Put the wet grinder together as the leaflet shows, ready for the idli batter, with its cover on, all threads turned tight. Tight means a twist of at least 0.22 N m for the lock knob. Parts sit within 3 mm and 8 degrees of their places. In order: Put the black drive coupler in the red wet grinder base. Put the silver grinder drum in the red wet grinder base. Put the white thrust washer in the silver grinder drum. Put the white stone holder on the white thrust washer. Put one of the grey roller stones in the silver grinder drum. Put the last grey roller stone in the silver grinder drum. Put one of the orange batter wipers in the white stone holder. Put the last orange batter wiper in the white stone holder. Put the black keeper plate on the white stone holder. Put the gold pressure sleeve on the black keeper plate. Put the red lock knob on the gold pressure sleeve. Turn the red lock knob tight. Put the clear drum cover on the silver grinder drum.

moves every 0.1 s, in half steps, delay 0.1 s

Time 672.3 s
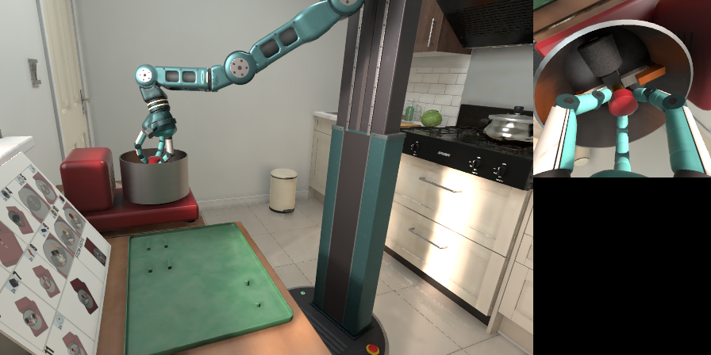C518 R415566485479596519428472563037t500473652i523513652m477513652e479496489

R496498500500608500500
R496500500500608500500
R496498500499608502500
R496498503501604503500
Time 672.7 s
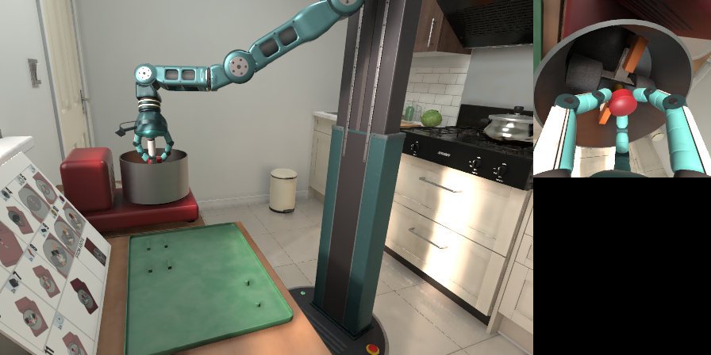C518 R414566484501596528502472596037t500473652i523513652m477513652e479496489

R496500503501588503500
R497500501502566501500
R499498502500536500500t500513495i484491492m518489491
R500498500500512500500t500510497i488493495m514491494
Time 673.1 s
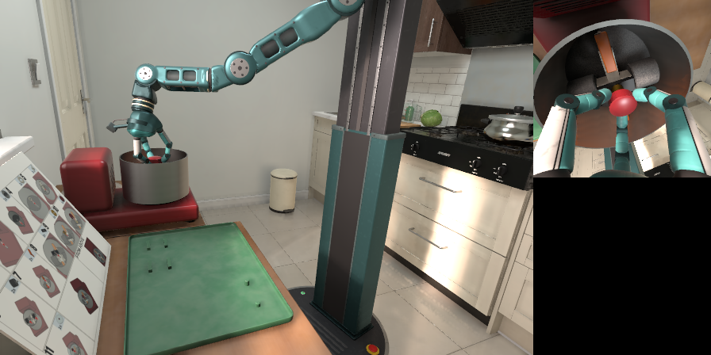C518 R414566484512596525539472588037t500473652i523513652m477513652e479496489

Rm514491494
R502498501502500501500m514491493
Rm514491493
hold
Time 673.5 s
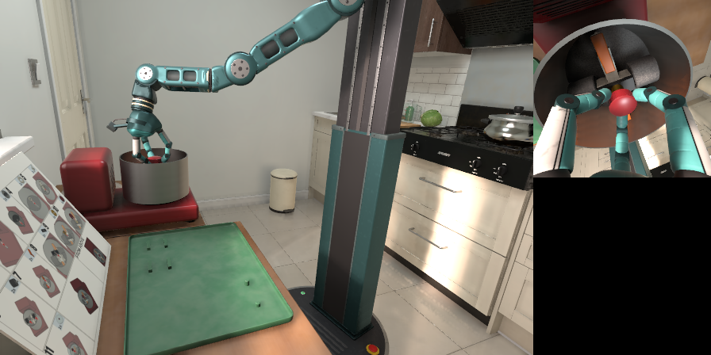C518 R414566485512596525540472587038t500473652i523514652m477513652e480497489

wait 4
Rt500511496i487493494m514491493
Rm514491493
Rm513491493
Rm513491493
Rt500506498i493496497m508495497
Rt500501500i499500500m501499500
Rt500499500i501500500m499500500
Rt500498500i501501500m499501500
Rt500498500i502501500m498501500
Rt500498500i502501500m498501500
Rt500497500i503501500m497502500
hold
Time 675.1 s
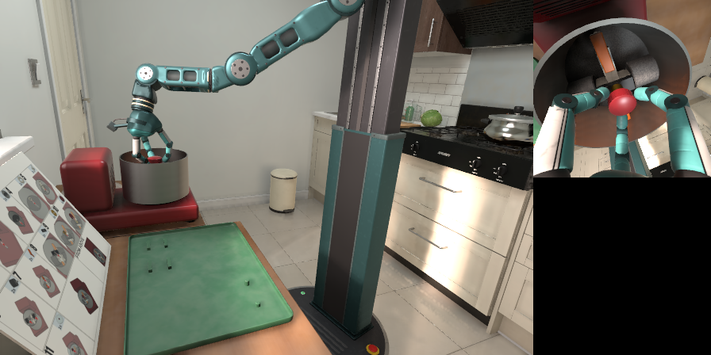C518 R414566485512596526540472587045t500469653i526515652m474515653e480497489

hold
hold
R502500501500490500500
R502500501500470500500i501500500
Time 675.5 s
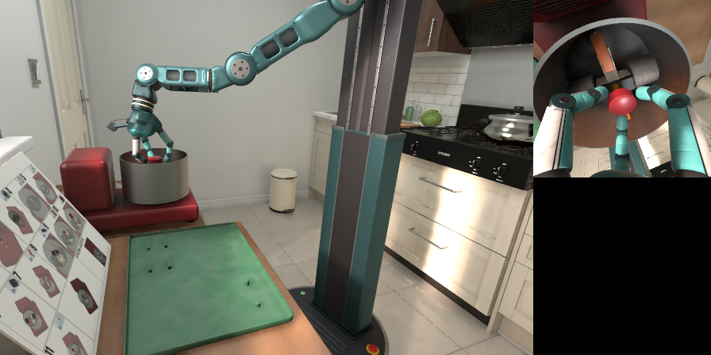C518 R414566485510596526535472589049t500467653i528516652m472516653e480497489

R503500499500444500500
R503498499500416500500
R504498500500400500500
R504500500500394500500
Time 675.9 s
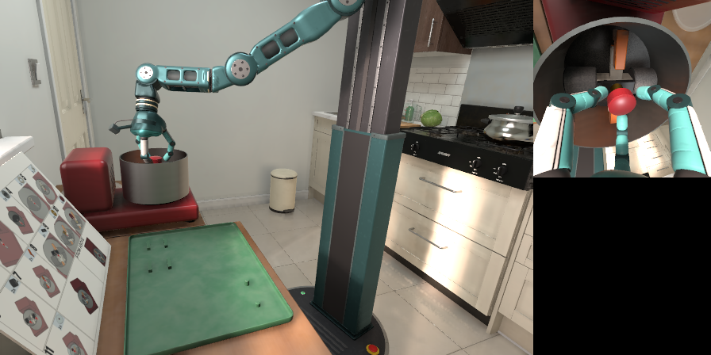C518 R415566485496596528486471595049t500467653i529516652m472516653e480497489

R505500503500392500500
R504500502501392498500
R504500502501394498500
R501500503501392498500
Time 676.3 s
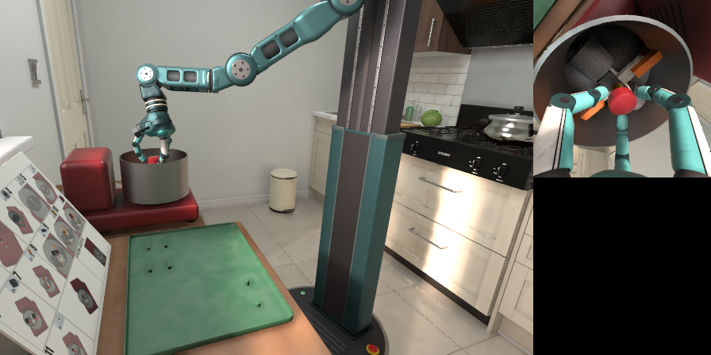C518 R415566485477596517424471558049t500467653i529516652m472516653e480497489

R503500504500392500500
R501498503500392500500
R501500503501394498500
R498500504501392498500
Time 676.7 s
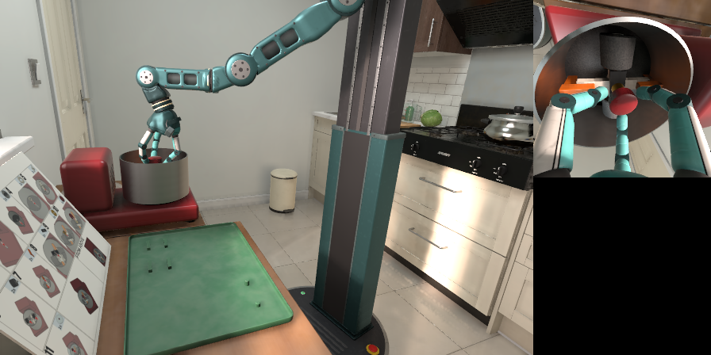C518 R415566485472596496405471488049t500467653i529516652m472516653e480496489

R499500502500392500500
R499500502500392500500
R497500501500392500500
R497500501500392500500
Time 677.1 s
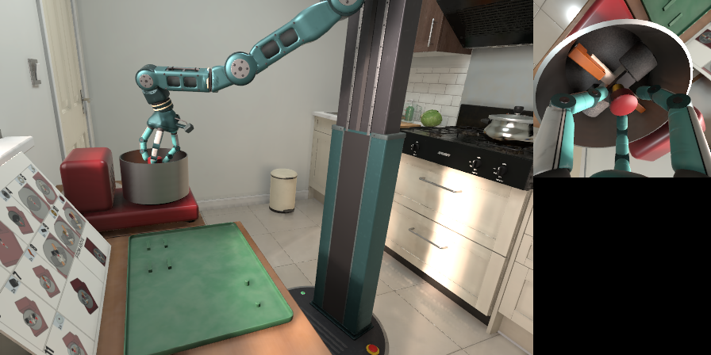C518 R415566485483596477441471424049t500467653i529516652m472516653e480496489

R497500501502392501500
R497500501502394501500
R496500498500394500500
R496500498500394500500
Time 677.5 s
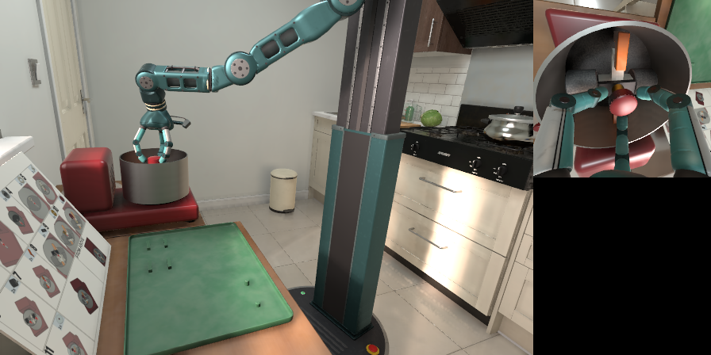C518 R415566486504596472511471405049t500467653i529516652m472516653e480496489

R496500498499392502500
R497500496499392502500
R497500496499392502500
R497500496502392501500
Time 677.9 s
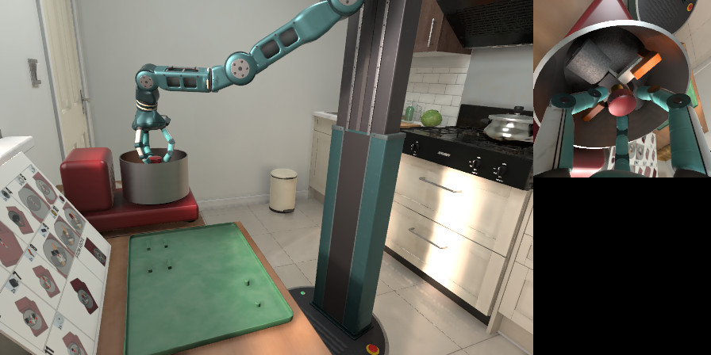C518 R414566485523596482575471441049t500467653i529516652m472516653e480496489

R499500497502404501500
R499500497499424502500
R500500500499450502500
R499500502500476500500
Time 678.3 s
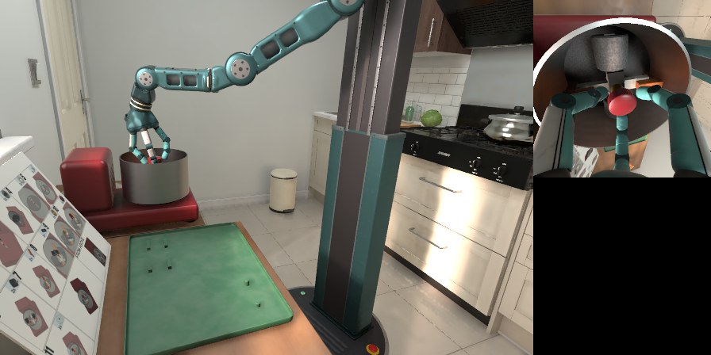C518 R414566485528596497595472490049t500467653i529516652m472516653e480497489

hold
hold
hold
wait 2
R501500498
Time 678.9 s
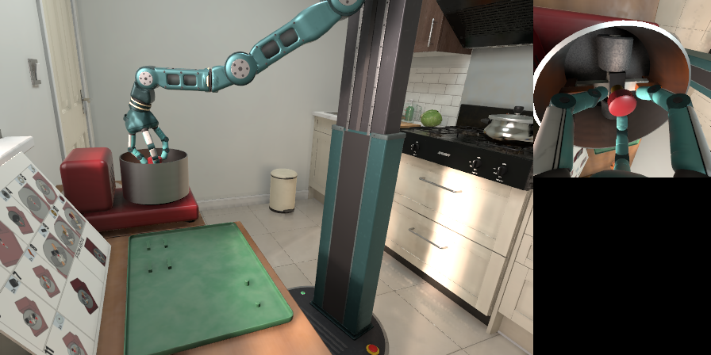C518 R414566485528596498596471492049t500467653i529516652m472516653e480496489

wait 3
Rt500506500i496498500m505497500
hold
Rt500506500i496498500
Rt500501500i496498500m505497500
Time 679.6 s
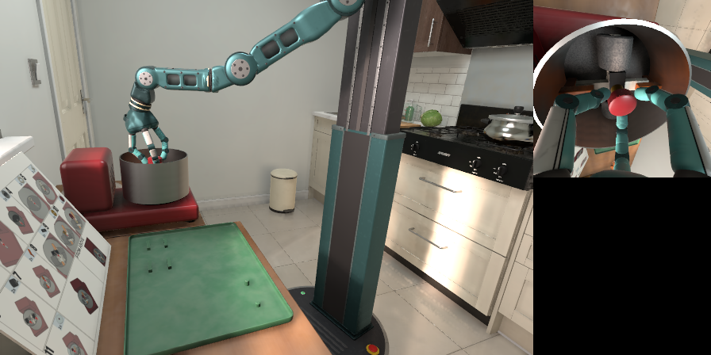C518 R414566485528596498596472492040t500472653i525514652m476514653e480497489

Ri496498500m501500499
Rt500502499i499500500m502499499
Rt500509497i493496497m509495496
Rt500515495i486492494m517490493
R500500500500510500500t500516494i483490492m519489491
R502500501500530500500
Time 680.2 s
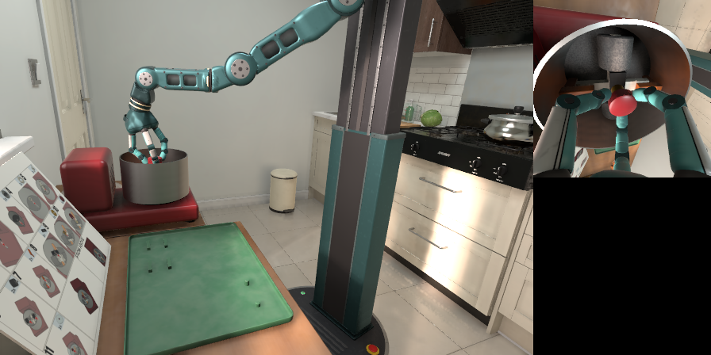C518 R414566485528596497595472490037t500474652i523513652m477513652e480497489

R503498504500556500500t500512495i487492494m515491493
R503498504500582500500
R503498504500600500500
R505498503500606500500t500513495i486492493
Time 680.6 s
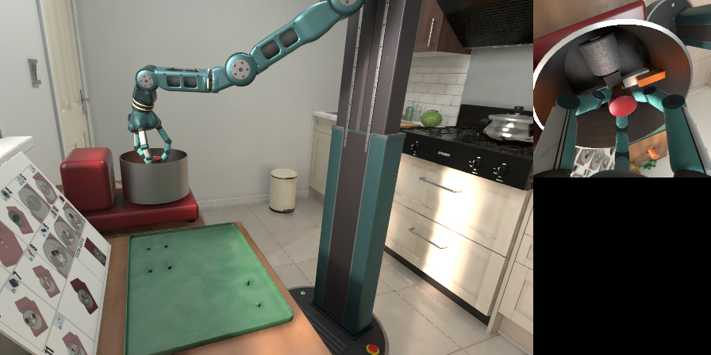C518 R414566485522596483577472443036t500473652i523513652m477513652e480497489

R505498503500608500500t500515494i484490492m517490491
R506498501501608498500t500516493i482489491m520488490
R504498500499608497500t500517493
R504498500498608499500t500515494i484490492m518489491
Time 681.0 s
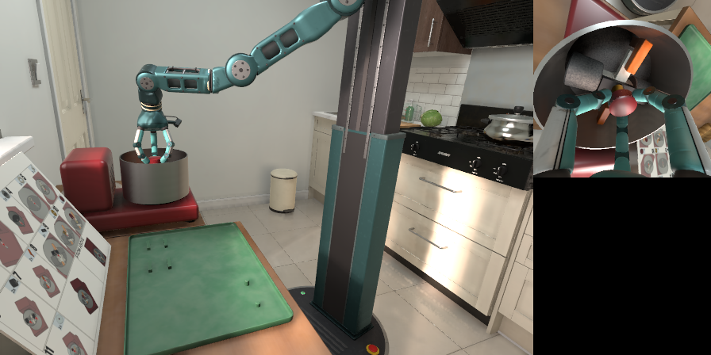C518 R414566485504596472514472405036t500474652i523513652m477513652e480497489

R505498498500608500500t500513495i486492493m516490492
R505498498500606500500t500512496i487492495m514491494
R504498497498606499500t500514495i485491493m516490492
R504498497498608499500t500515494i483490492m519489491
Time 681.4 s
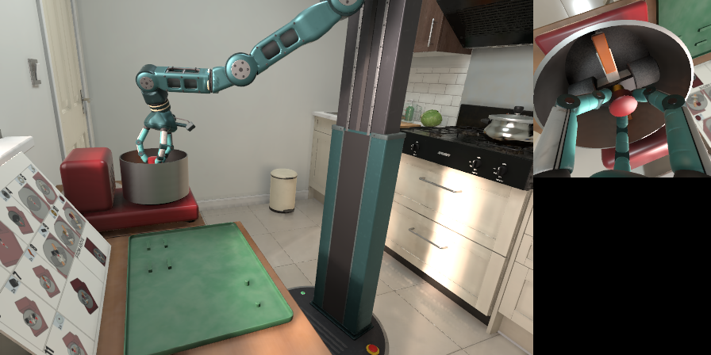C518 R415566485481596479436471428036t500474652i523513652m477513652e480497489

R503498495498608499500t500517493i481489490m520487489
R503498495500608500500
R500498496500608500500m520487489
R500498496498606499500
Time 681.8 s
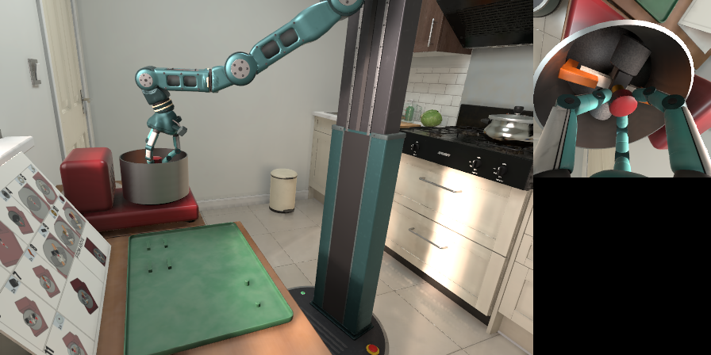C518 R415566485472596499404472494036t500474652i522513652m477513652e480496489

R500498496497606501500
R497498496499608502500
R497498496500608500500
R497498496500608500500t500515494i483490492m518489491
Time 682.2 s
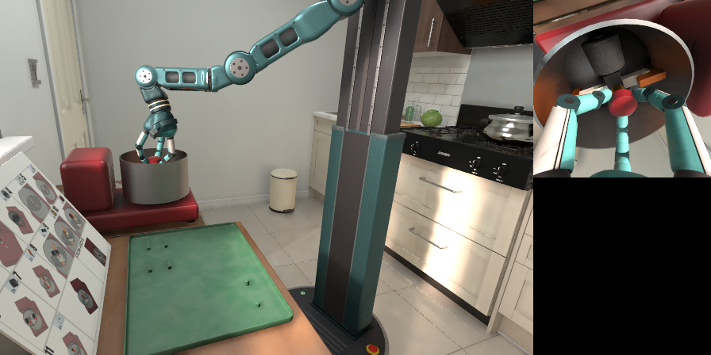C518 R415566485477596517422472556036t500474652i523513652m477513652e479495489

R496498498499608502500t500517494i481489491m520487490
R496498498499608502500t500517493m520487489
R496498500499608502500m520487489
R496498500502608501500t500515494i483490492m518488491
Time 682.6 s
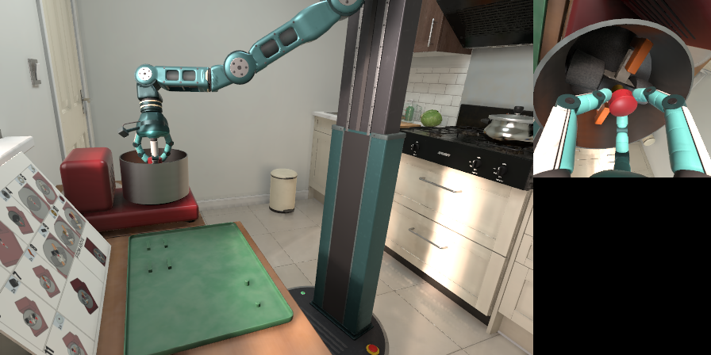C518 R415566484496596528484472595036t500474652i523513652m477513652e479496489

R497498501502598501500t500517493i481489490m520487489
R497498501502576501500m520487489
R499498502499550502500t500515494i483490492m518489491
R500498500499524502500t500511496i487492494m514491494
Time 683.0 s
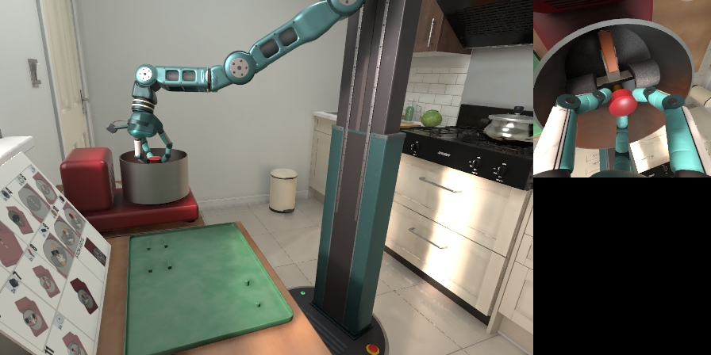C518 R414566485511596526537472589036t500474652i523513652m477513652e480496489

Rm514491494
Rt500512496m514490494
Rt500513495i486492493m515490492
Rt500507498i492495497m509494497
Rt500501500i499499500m501499500
Rt500499500i501500500m499500500
Rt500499500i501501500m499501500
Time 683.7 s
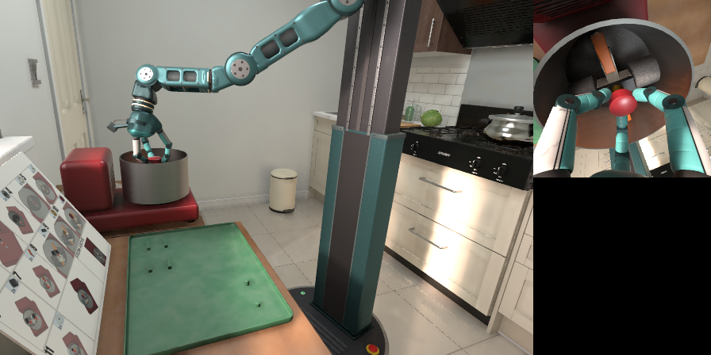C518 R414566484511596525540473588039t500472653i524514652m476514653e480497489

Rt500498499i501501499m499501499
Rt500498499i502501499m498501499
Rt500495500i504502500m496502500
Rt500496500
hold
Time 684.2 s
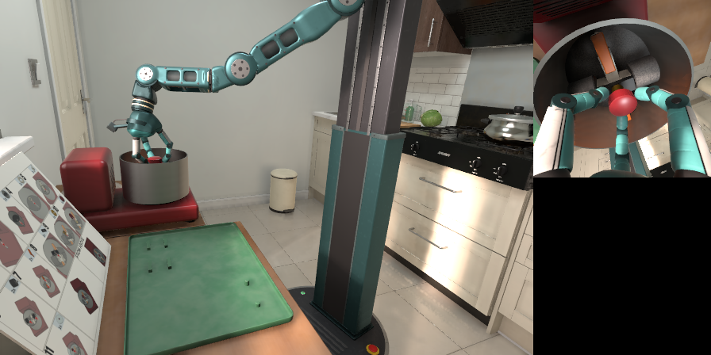C518 R414566484512596525540472588048t500467652i528516652m472516653e480497489

hold
R500500500500490500500
R502500501502470501500
R504500500502444501500
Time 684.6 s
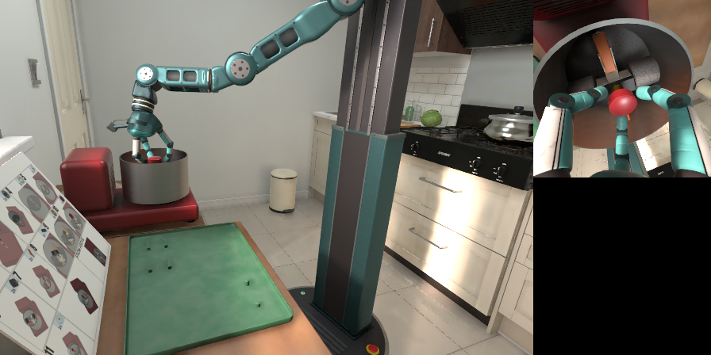C518 R414566485509596527531472591050t500467652i529516652m471516653e480497489

R505500498501418498500
R504498500501400498500
R504498502500394500500
R504502502498392499500
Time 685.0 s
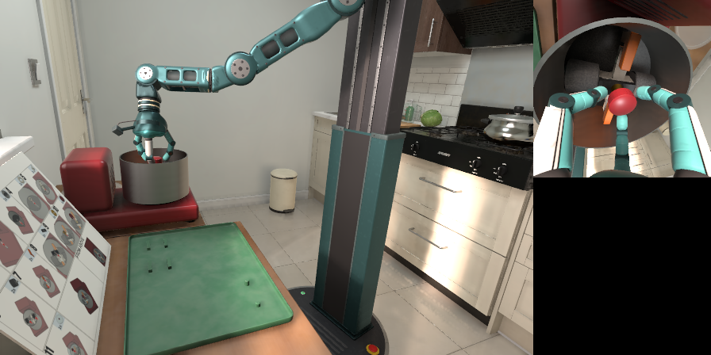C518 R415566485490596527468471590050t500467652i529516652m471516653e480497489

R504500502500392500500
R504498502500392500500
R504500502501392498500
R501500503501394498500
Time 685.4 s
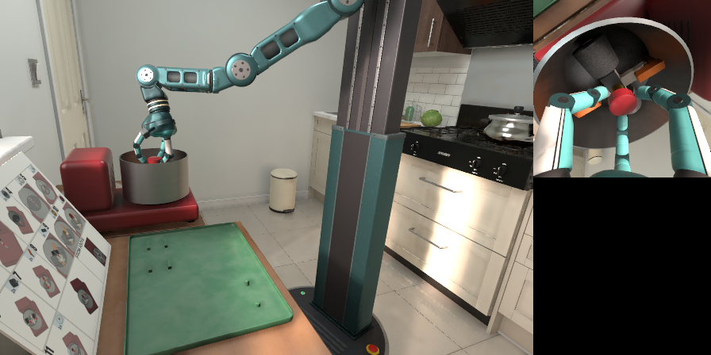C518 R415566485474596512414471542050t500467652i529516652m471516653e480497489

R500500504501394498500
R500500504500392500500
R499500502500392500500
R499500502500392500500
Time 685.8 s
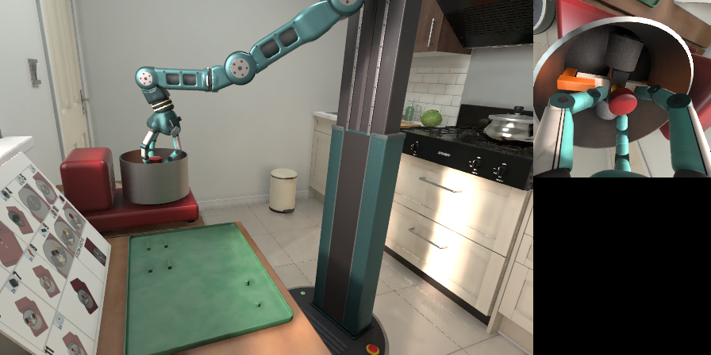C518 R415566485474596488413471461050t500467652i529516652m471516653e480496489

R497500501500392500500
R499500502502392501500
R497500501502392501500
R497500501502392501500
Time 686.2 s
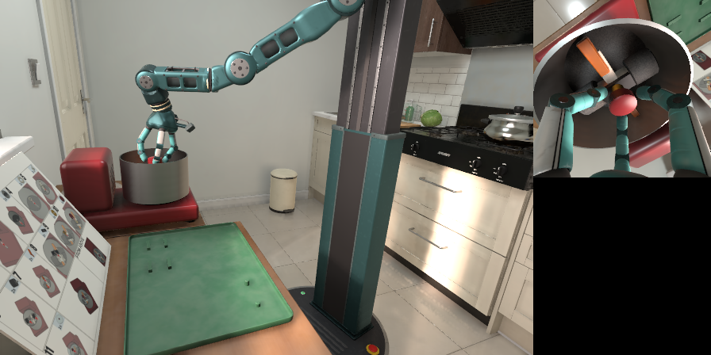C518 R415566485487596474457471414050t500467652i529516652m471516653e480496489

R496498500500392500500
R496500498500394500500
R496500498500394500500
R497500496502392501500
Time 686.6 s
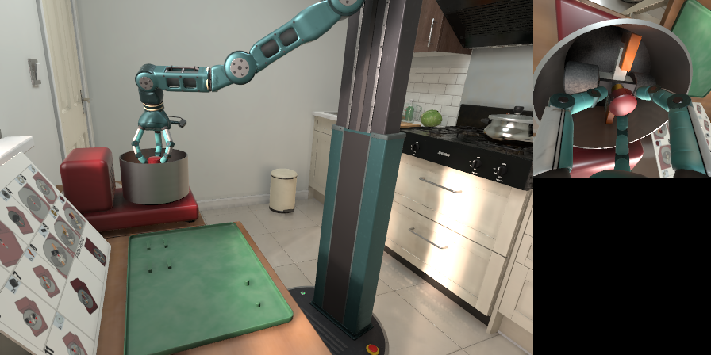C518 R414566485509596472529471409050t500467652i529516652m471516653e479496489

R496500498501392503500
R497500496499394502500
R499500497500394500500
R499500497500402500500
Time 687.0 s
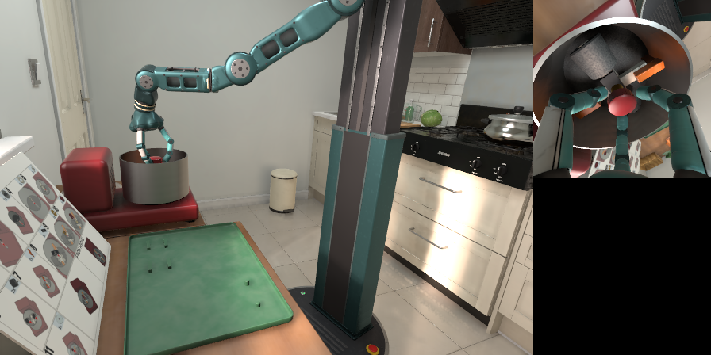C518 R414566485526596487585471456050t500467652i529516652m471516653e480496489

R498500499499422502500
R498500499499450502500
R500500500500476500500
hold
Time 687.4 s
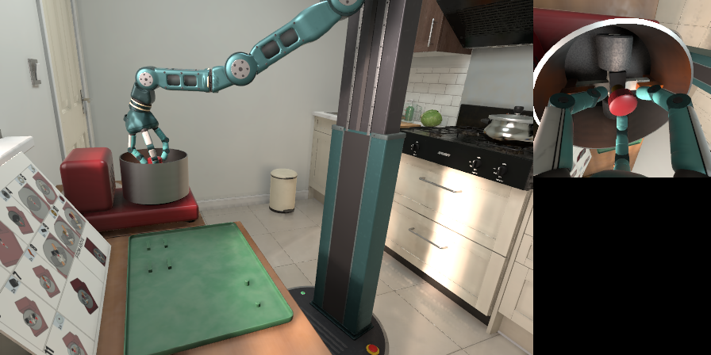C518 R414566485528596498596472493050t500467652i529516652m471516653e480496489

hold
hold
Rt500504500i496498500m505497499
hold
Rt500504500m505497500
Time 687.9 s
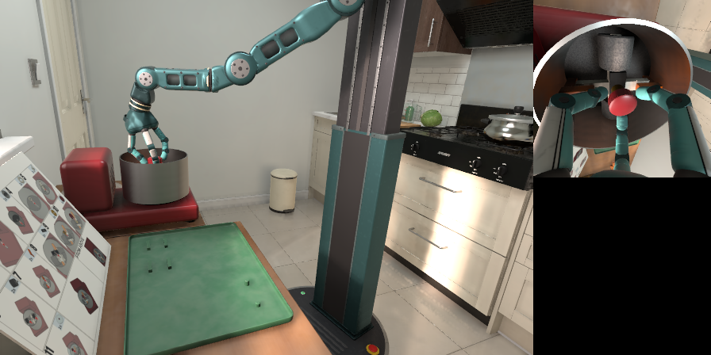C518 R414566485528596498596471493044t500469652i526515652m475515652e480496489

Rt500504500i496498500m504498500
Rt500504500i496498500m499500500
Rt500500501i499500500m501499500
Rt500505498i493496497m509495497
Rt500511496i487492494m516491494
R502500501500510500500t500512495i486492494m516491493
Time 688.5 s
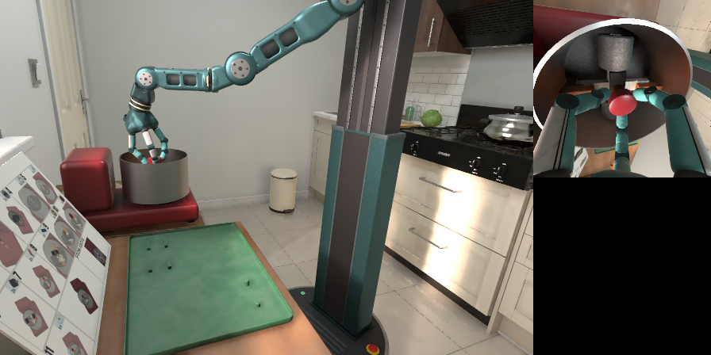C518 R414566485528596498596471493038t500472652i524514652m477513652e480496489

R501500503500528500500
R501500503500552500500i486492494m515491493
R503498504500578500500
R503500504500594500500
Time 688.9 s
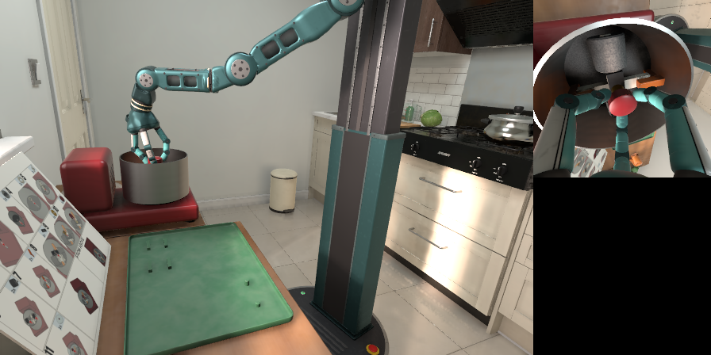C518 R414566485526596488587472460037t500473652i523513652m477513652e480497489

R503500504501600498500t500512495i485491493m516491492
R505498503501602498500t500514495i483490492m518489491
R505500503500602500500t500515494i481489491m520488490
R506500501500602500500
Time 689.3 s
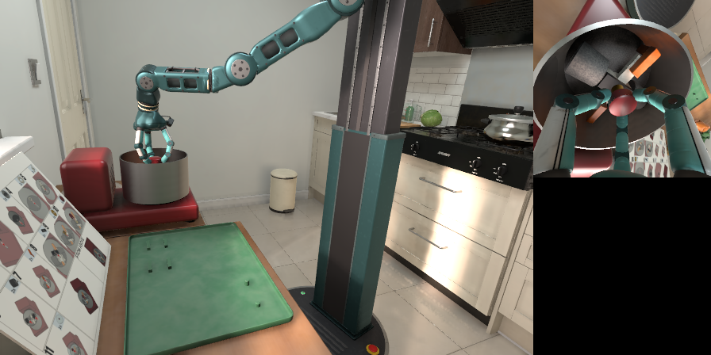C518 R414566485511596474539472412037t500473652i523513652m477513652e480497489

R506498501501602498500
R504498500501600498500
R505498498499600497500
R505498498498600499500
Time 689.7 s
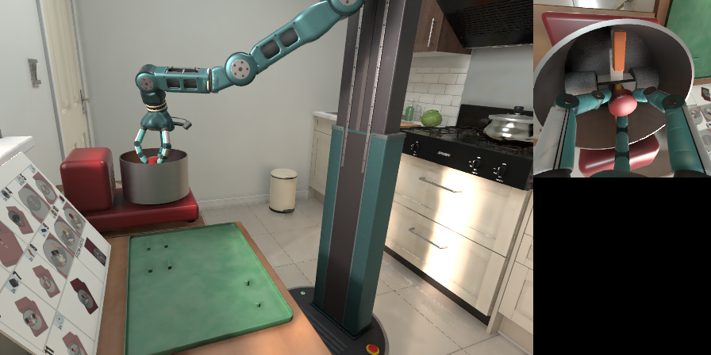C518 R415566485491596473470472409037t500473652i523513652m477513652e480497489

R504498497498600499500t500510496i487493494m515491493
R504498497500602500500m514492493
R504498495500600500500
R503500495500600500500
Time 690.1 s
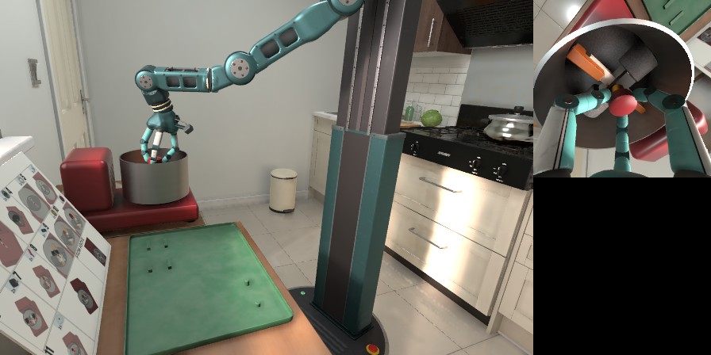C518 R415566485475596487417472452037t500473652i523513652m477513652e480496489

R502500496498602499500
R501498494497602501500t500511496i486492494m515491493
R500498496499600502500t500513496i484491493m517490492
R500498496500600500500t500514494i482490491m519488490
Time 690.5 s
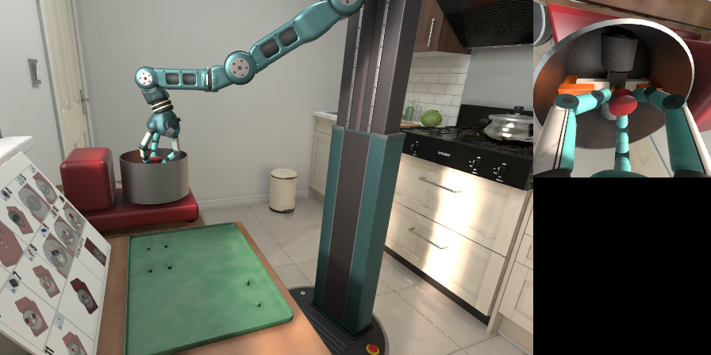C518 R415566485472596506406471519037t500473652i523513652m477513652e480496489

R498498495500602500500t500515494i481489491m520488490
R498498495499604502500
R497498496499604502500
R496498498499604502500
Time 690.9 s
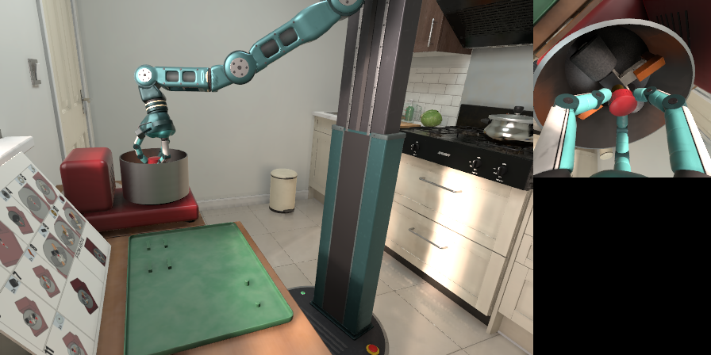C518 R415566484483596523443471577036t500475651i523513652m476514653e479496489

R497498501499604502500t500512495m522487488
R496498503499596502500
R496498503499580502500
R497498505502566501500
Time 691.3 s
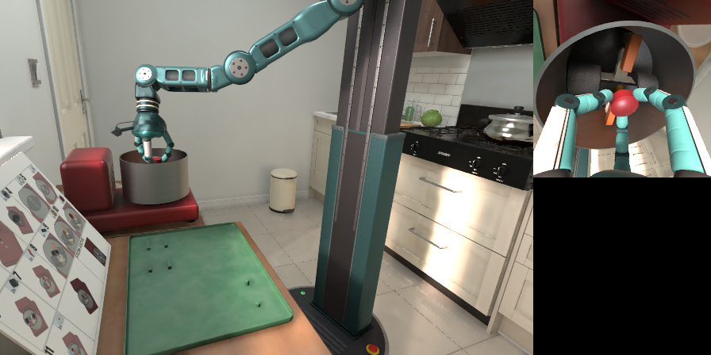C518 R414566484501596528501472596036t500475651i523513652m476514653e479495489

R500498504502556501500t500511496i479490490m523487488
R499498502502548501500i479490490m522488488
R499498502501540503500i480490490m521488489
R499498502502530501500i480490490
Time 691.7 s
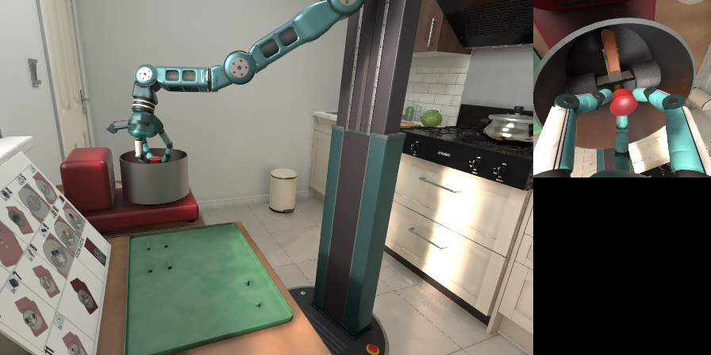C518 R414566484510596526533472590036t500475651i523513652m477513652e480496489

R499498502502518501500i480490490m521489489
Ri479490490m521489488
Ri479491490m522489488
Ri479491490m522488488
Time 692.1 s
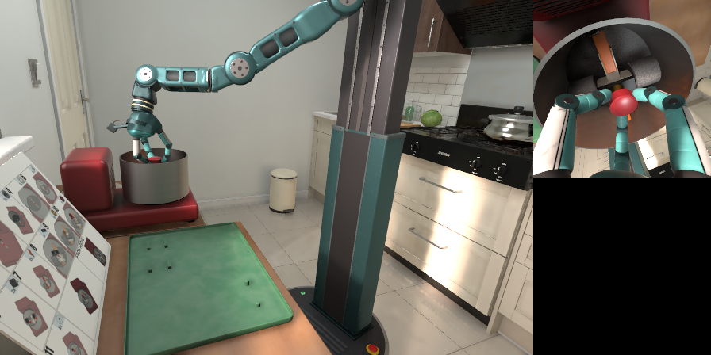C518 R414566484512596525538472588036t500474651i523514652m477513653e480496489

Ri479491490m522489488
Rt500510496i483492492m518491491
Rt500504499i493497498m507496498
Rt500499500i501500500m499500500
Rt500499500
Rt500499500i501501500m499501500
Rt500499500i502501500m499501500
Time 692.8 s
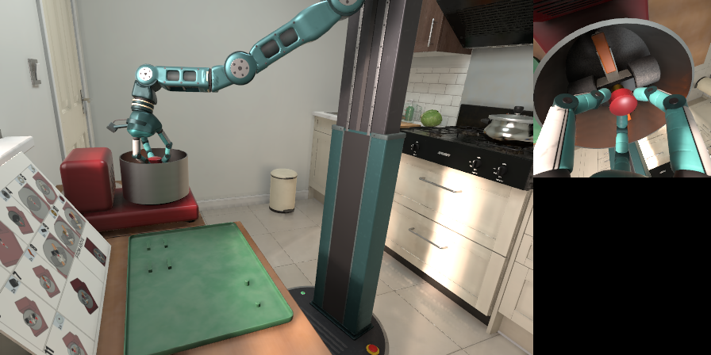C518 R414566484512596525539472588041t500472652i525514652m475514653e480496489

Rt500497500i503502500m497502500
Rm497501499
Rt500498499
Rt500499500m498501500
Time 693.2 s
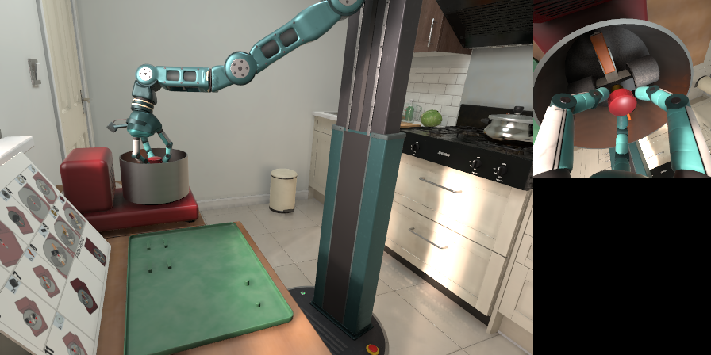C518 R414566485512596525540472587047t500469651i528516653m473516652e480496489

R501500498
Rt500499501
R501498498t500499501i501500500
R501486498
R500474500
R500460500
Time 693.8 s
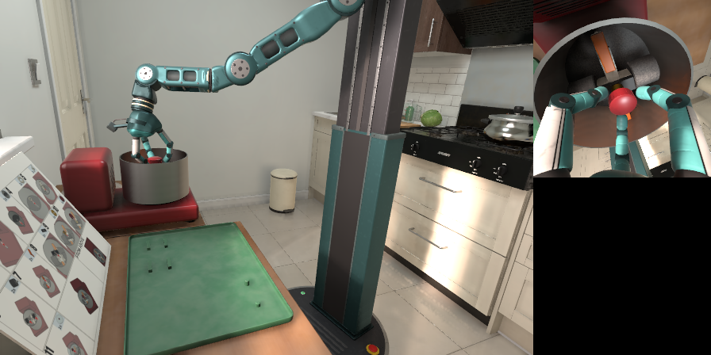C518 R414564484512596525540472587050t500467652i529517653m471517653e480497489

R502450501
R501450503
R499458502
R500470500
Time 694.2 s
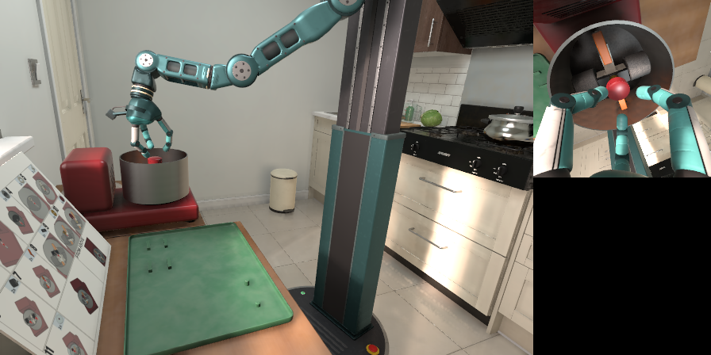C518 R415555485512596525540472587050t500467652i529517653m471517653e481498489

R500480500
R500490500
hold
hold
